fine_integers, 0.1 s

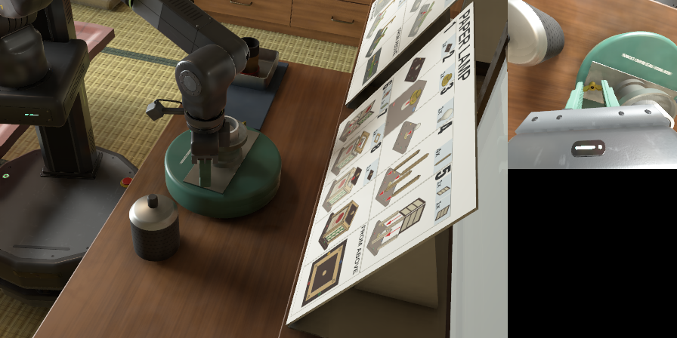R 485 510 88, 0 0 -100, -100 -8 0, 33. Camera 1293 582 849, -74 2 -68, -2 100 5
48476,50972,8795,-23098,21234,34,3284

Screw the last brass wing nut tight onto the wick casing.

48529,50961,8289,-23087,21215,27,2350
